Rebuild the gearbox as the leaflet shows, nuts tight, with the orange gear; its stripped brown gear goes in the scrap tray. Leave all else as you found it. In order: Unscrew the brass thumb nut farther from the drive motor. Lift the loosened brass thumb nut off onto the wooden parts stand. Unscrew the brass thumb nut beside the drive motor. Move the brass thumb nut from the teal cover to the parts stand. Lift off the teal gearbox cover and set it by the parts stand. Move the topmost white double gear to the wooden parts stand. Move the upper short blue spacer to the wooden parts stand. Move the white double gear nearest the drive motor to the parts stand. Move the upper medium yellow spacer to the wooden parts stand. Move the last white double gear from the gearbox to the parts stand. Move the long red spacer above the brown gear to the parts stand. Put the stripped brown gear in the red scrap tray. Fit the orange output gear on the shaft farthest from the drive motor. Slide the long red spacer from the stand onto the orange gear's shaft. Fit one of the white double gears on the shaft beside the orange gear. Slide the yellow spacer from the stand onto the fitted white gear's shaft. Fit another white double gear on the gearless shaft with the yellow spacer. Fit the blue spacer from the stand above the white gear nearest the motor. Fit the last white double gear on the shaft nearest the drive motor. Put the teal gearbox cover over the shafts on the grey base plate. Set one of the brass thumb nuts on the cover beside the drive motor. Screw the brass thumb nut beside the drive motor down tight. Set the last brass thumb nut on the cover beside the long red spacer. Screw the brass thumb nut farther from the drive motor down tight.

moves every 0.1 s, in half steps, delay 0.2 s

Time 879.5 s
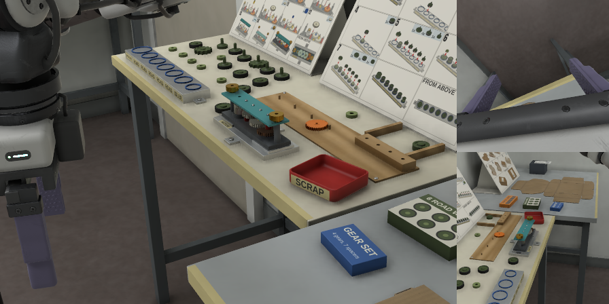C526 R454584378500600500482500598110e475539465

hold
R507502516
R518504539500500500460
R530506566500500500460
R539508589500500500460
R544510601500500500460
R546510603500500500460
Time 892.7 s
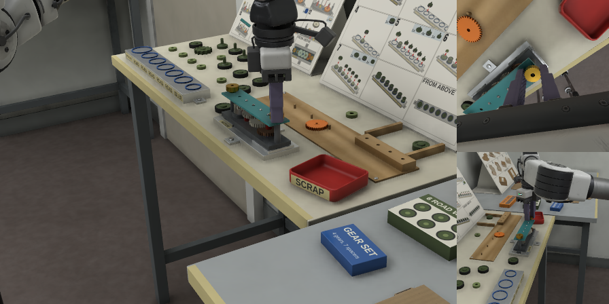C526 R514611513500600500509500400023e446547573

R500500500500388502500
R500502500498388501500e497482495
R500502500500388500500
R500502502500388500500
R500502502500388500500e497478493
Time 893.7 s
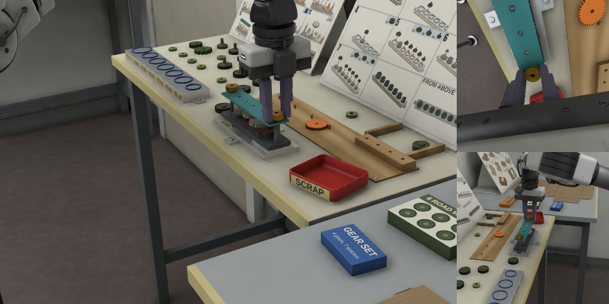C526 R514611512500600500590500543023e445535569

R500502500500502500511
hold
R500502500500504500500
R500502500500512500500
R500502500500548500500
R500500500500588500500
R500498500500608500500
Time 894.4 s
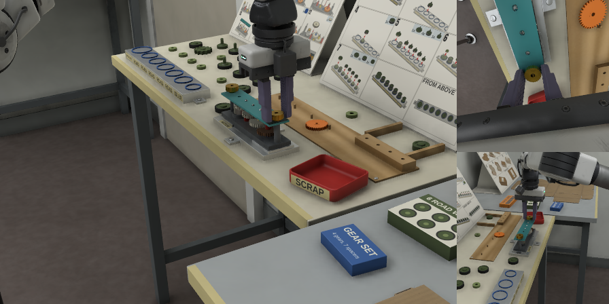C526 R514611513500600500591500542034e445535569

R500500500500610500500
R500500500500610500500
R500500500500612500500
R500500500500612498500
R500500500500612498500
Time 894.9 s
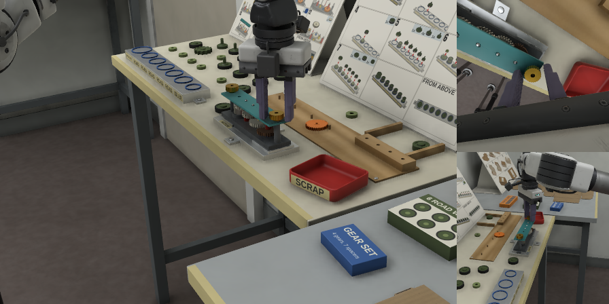C526 R514611512500600500589500454034e446541571

R500500500500610500500e503528507
R502500500500610500500
R500500500500612500500
R500500500500612500500
R500500500500612500500
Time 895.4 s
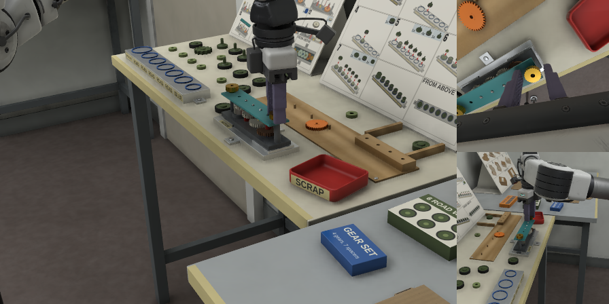C526 R514611513500600500497500400034e447549573

R500500500498612500500
R500500500500610500500
R500500500500610498500
R500500500500612498500
R500500500500612500500
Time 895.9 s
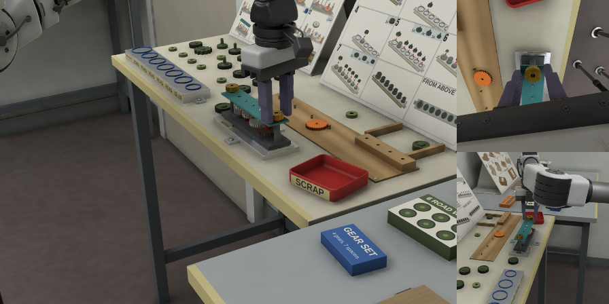C526 R514611513500600500419500442034e447552573

R500500500500610500500
R500500500500610500500
R500500500500612500500e504520499
R500500500500612500500
R500500500500612500500
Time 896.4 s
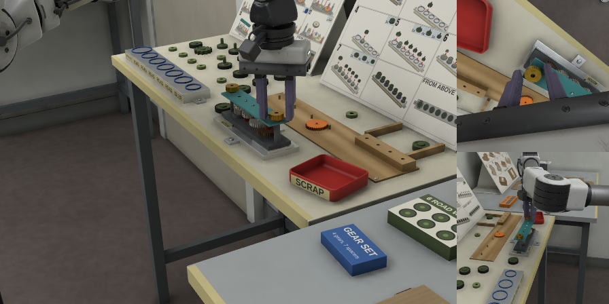C526 R514611513500600500408500538034e447556574

R500500500500610498500
R500500500500610498500
R500500500500604500480
R500500500500568500500
R500500500500526500500
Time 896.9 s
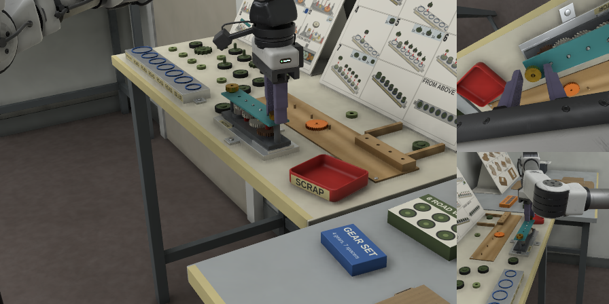C526 R514611513500600500494500600034e447560574

R500500500500506500500
R500500500500494500500
R500500500500456500500
R500500500500414500500
R500500500500392500500
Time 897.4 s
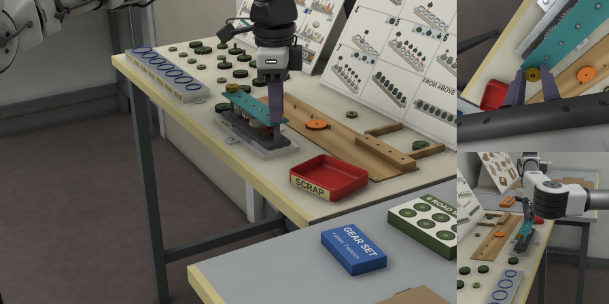C526 R514611513500600500514500599024e447560574

R500500500500388502500
R500500500500388502500e500496500
R500500500500388502500
R500500500500388500500
R500500500500388500500
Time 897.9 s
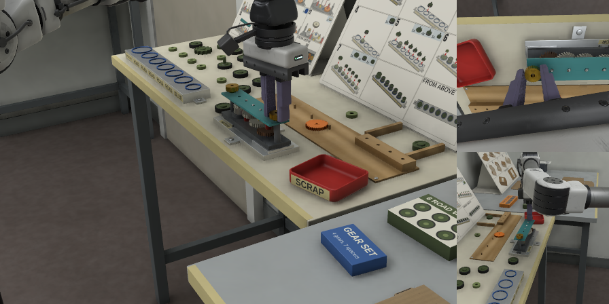C526 R514611513500600500430500571024e447558574

R500500500500388502500
R500500500500388502500
R500500500500388500500
R500500500500388500500
R500500500500388502500
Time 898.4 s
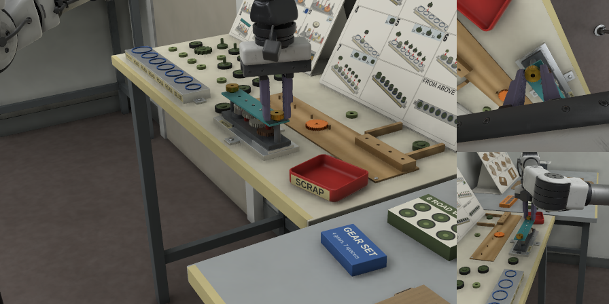C526 R514611513500600500403500477024e447554574

R500500500500388502500
R500502500500388500500
R500502500500388500500e498492500
R500502500498388500500
R500502500498388500500
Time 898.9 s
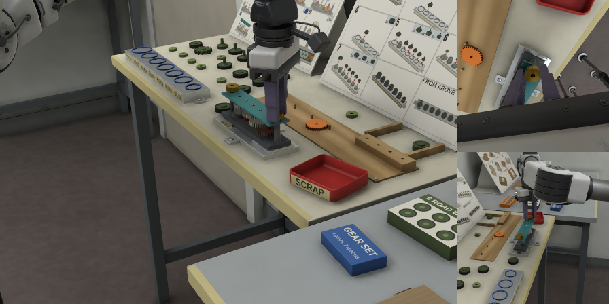C526 R514611513500600501469500405024e447549573

R500500500500388500500
R500500500500388502500
R500500500498388501500
R500500500500388500500
R500502500500388500500
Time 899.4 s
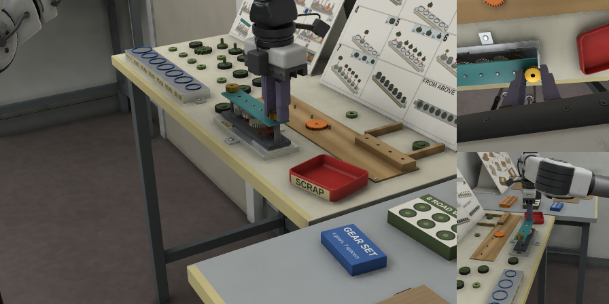C526 R514611513500600500565500424024e446544572

R500502500500388500500
R500502500500388500500
R500502500500396500500
R500502500500434502500
R500502500500474502500
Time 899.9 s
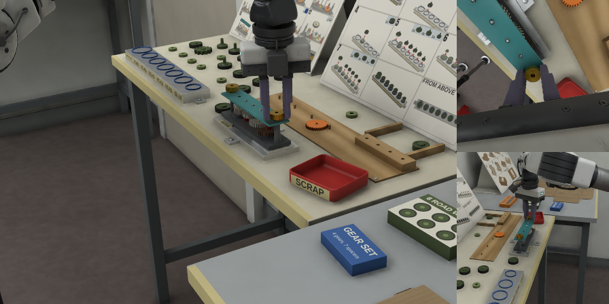C526 R514611513500600500599500516024e445537570

hold
hold
R500502500500502500511
hold
R500502500500504500500
R500502500500512500500
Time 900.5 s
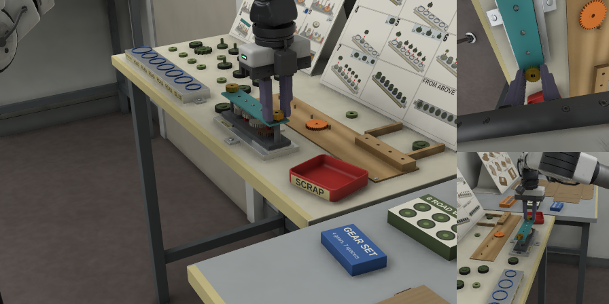C526 R514611513500600500589500545024e445535569

R500500500500548500500e503522507
R500498500500588500500
R500500500500608500500
R500500500500610500500
R500500500500610500500
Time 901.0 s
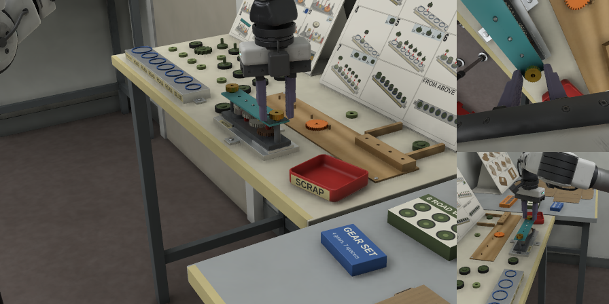C526 R514611513500600500600500503035e445538570

R500500500500612500500
R500500500500612498500
R500500500500610498500
R500500500500610500500
R500500500500612500500
